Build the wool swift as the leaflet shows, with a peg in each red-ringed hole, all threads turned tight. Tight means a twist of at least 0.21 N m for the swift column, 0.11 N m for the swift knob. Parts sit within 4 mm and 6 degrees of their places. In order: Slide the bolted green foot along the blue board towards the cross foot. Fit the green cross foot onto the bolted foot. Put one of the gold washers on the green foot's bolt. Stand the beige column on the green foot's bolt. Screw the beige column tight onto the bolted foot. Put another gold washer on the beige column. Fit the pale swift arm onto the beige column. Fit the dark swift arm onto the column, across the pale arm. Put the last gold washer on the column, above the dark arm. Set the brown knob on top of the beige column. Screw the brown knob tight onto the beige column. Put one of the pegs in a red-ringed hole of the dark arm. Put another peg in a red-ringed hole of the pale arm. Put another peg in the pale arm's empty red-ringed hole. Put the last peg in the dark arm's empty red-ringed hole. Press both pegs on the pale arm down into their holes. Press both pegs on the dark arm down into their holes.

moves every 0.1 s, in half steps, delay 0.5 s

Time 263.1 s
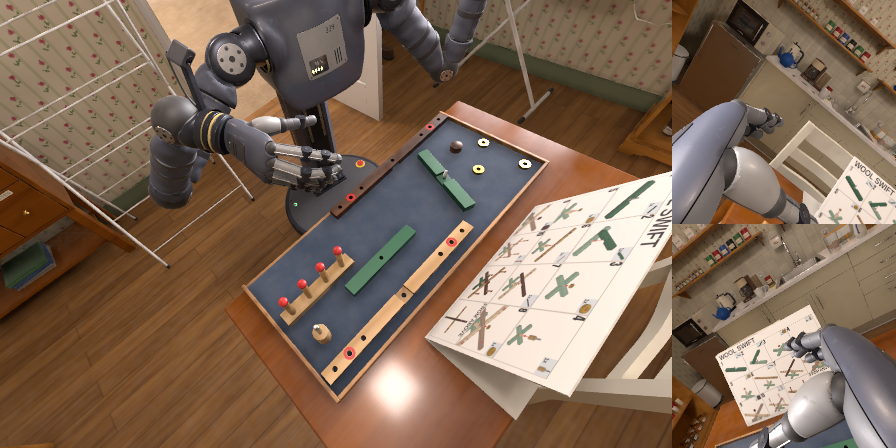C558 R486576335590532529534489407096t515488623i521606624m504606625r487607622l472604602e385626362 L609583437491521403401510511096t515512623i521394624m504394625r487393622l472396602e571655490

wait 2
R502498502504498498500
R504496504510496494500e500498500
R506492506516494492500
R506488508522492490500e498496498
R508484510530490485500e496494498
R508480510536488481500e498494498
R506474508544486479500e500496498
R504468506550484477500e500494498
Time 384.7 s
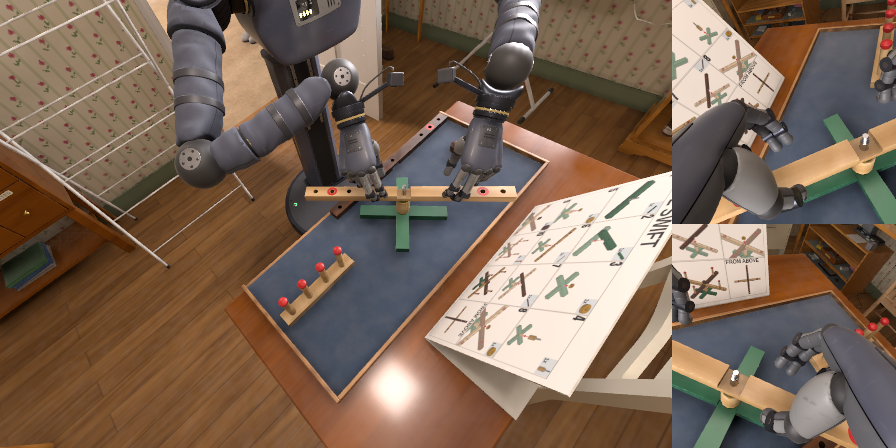C558 R508628355531595496489500401045t515517624i524577625m506577625r490541562l479540556e423598352 L545627351470595503511500599045t515483624i524423625m507423625r490459561l478460556e590582448

hold
Rr500499500 Lr500501501 B499500501
B490500510
B475499525
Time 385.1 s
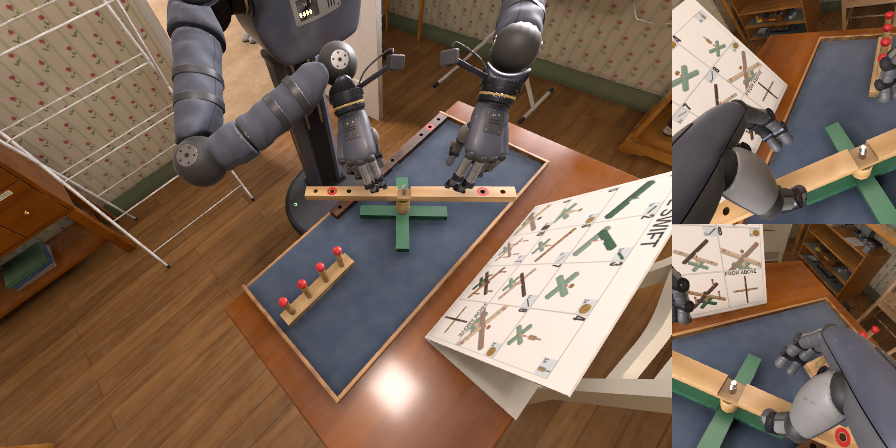C558 R508621355531595496489500401046t515517624i524577625m506577625r490541565l478539559e425594350 L545621351470595503511500599046t515484624i524423625m507423625r490459564l478461559e591579448

B462499538
R498492514 L498492514 B457498542
R496494512498500500500 B462499537
B476499523
R504506488 L500506488
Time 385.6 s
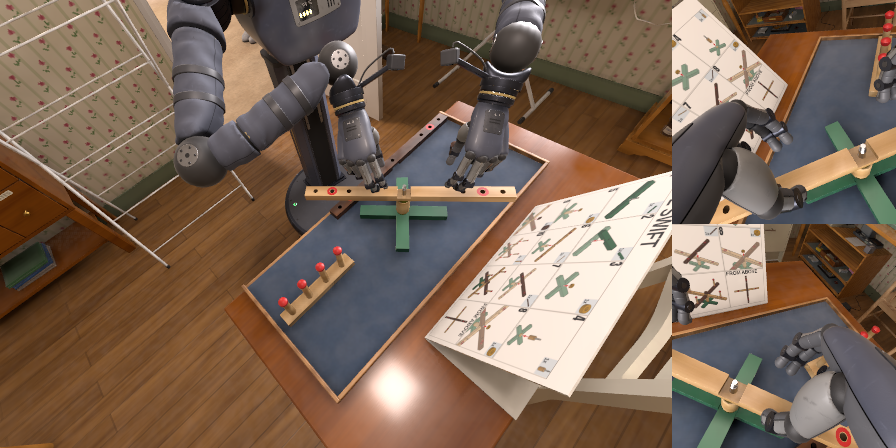C558 R509622356531595497490500401046t515517624i524577625m506577625r490540566l478540559e425594351 L545621352470595503510500599046t515484624i524423625m507423625r490460566l479461559e590579450

R504508484
R502504492
L500498502
hold
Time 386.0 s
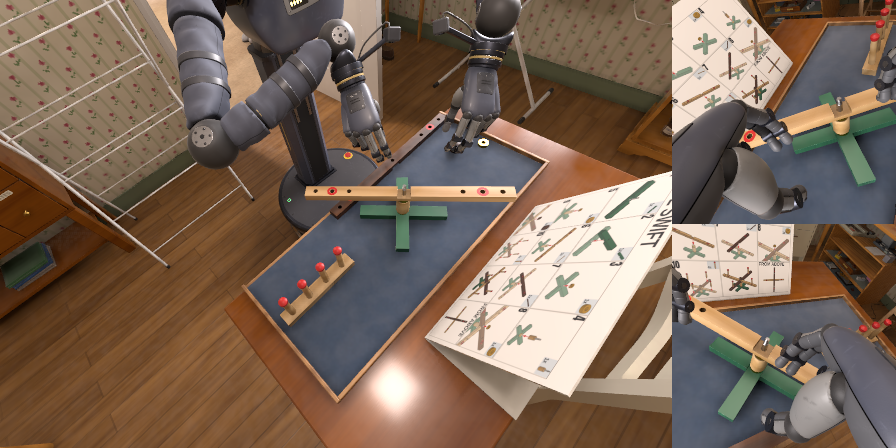C558 R511620377532595499501499400046t515517624i524577625m506577625r490540566l478540559e430594360 L548620378470595499498501600046t515484624i524423625m507423625r490460566l479461559e582579479

hold
hold
R500502498500490502500 L502500498
R496500504500478502500 L500496500
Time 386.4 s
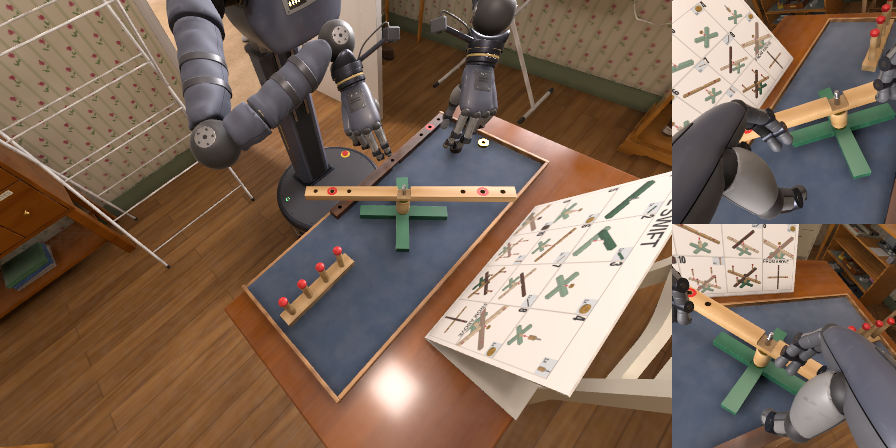C558 R512622377531595501502500400046t515517624i524577625m506577625r490540566l478540559e429594362 L548621378469595499497500600046t515484624i524423625m507423625r490460566l479461559e580579482

R492502508500468502500
R490508510500460502500 L498498502500498498500
R488522510500454502500 L494500510496490494500
R488536510500450500500 L488500522494480490500
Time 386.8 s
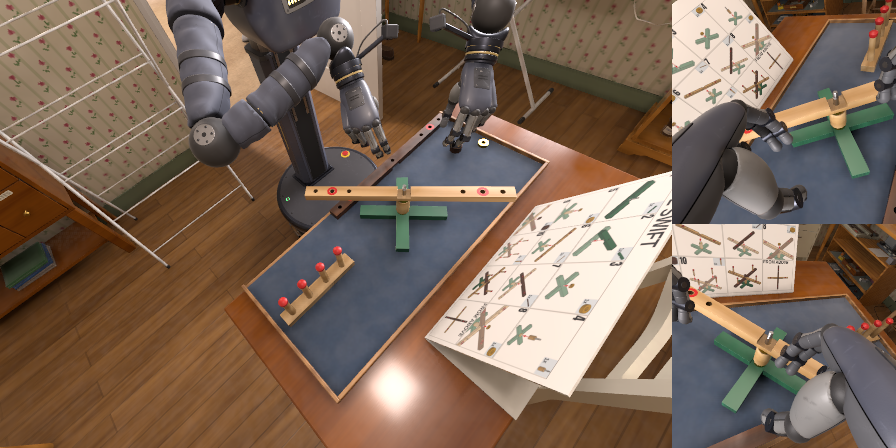C558 R512621378531595501503500400046t515517624i524577625m506577625r490540566l478540559e429594361 L548621379469595499497500600046t515484624i524423625m507423625r490460566l479461559e580579482

R488554512502450500500e430488501 L477502544492466486500
R488568512502454498500e438492507 L467506563490456486500
R490576508502464498500e452502511 L459520577492452494500
R494574504502476498500 L457536581496450502500
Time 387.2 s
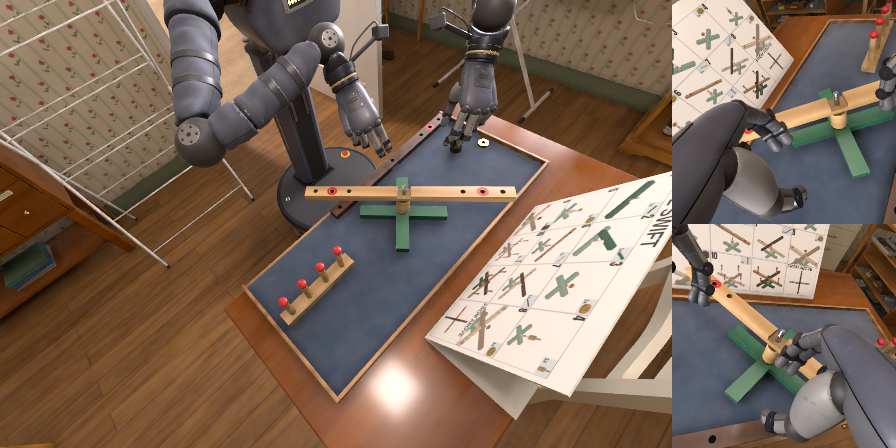C558 R510622380529596507525499403046t515517624i524577625m506577625r490540566l478540559e422592360 L548620379470595499497500600046t515484624i524423625m507423625r490460566l479461559e580579482

R498560502502486498500 L463554575500452510500
R498542500500492498500 L469568565504458514500
R500522500500496500500 L477580546506468514500
L485580530504476512500
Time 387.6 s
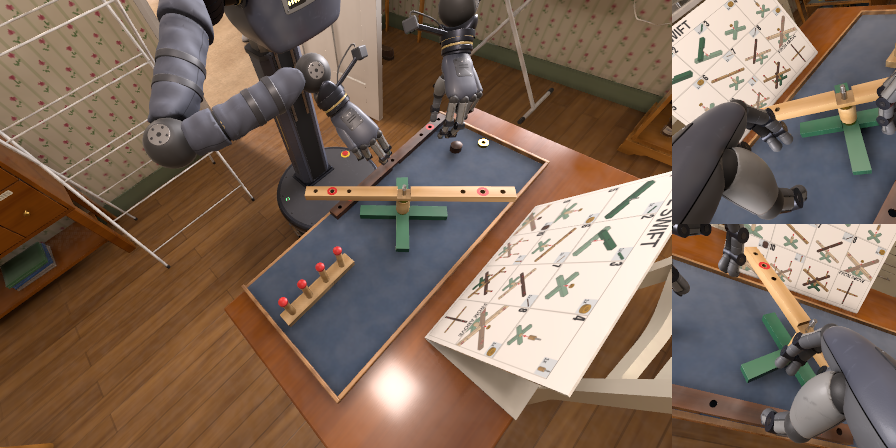C558 R508633382524596517558500419046t515517624i524577625m506577625r490540566l478540559e408590360 L543621387481597487474507596046t515484624i524423625m507423625r490460566l479461559e583580490

L492568516502484508500e482534514
L496550508502490504500e490520508
L498526504
hold
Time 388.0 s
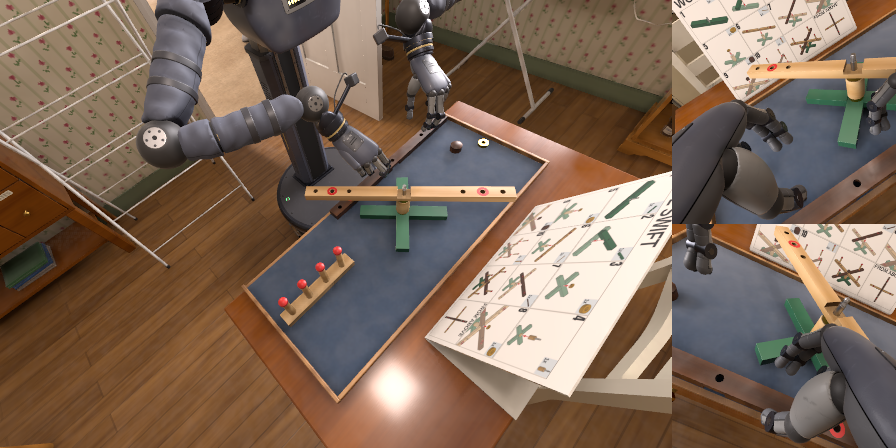C558 R507646383523595521568500427046t515517624i524577625m506577625r490540566l478540559e403592363 L535632403481596480442506581046t515484624i524423625m507423625r490460566l479461559e580592498

L500502500500500500500
hold
R500502500 L500502500
R500516500 L500516502
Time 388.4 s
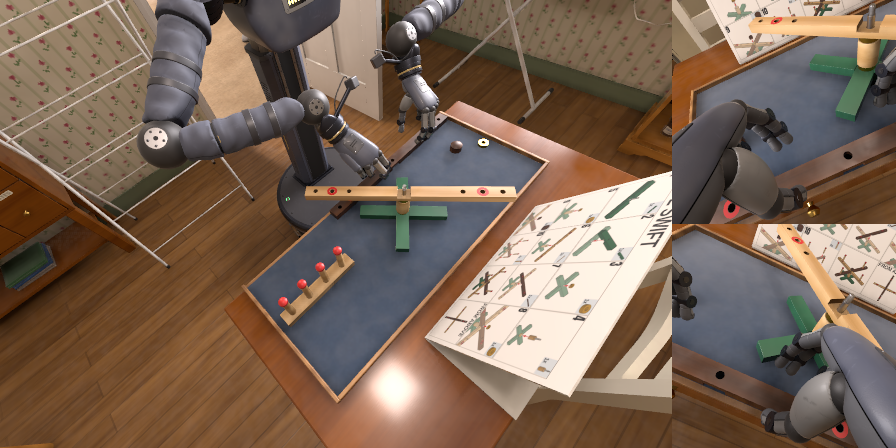C558 R507647383522595521569500427046t515517624i524577625m506577625r490540566l478540559e403593363 L533646408478595479431500573046t515484624i524423625m507423625r490460566l479461559e576600501

R498530502498500498500 L500532502
R498534502 L500536502500500502500
R498532500 L500530500
R500526500 L500526502
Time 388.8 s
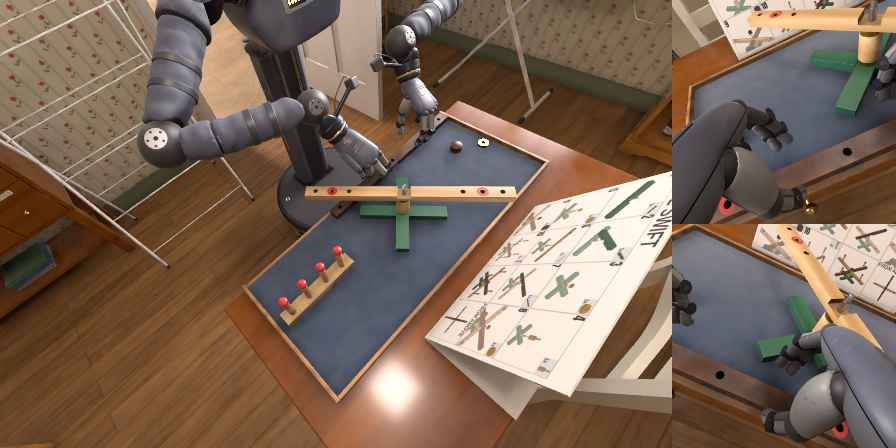C558 R507647383522595521569500427046t515517624i524577625m506577625r490540566l478540559e403593363 L533647408478595479431500572046t515484624i524423625m507423625r490460566l479461559e575601501

R500522500 L500522500
R500512500 L500514500
hold
L498502502500500500500
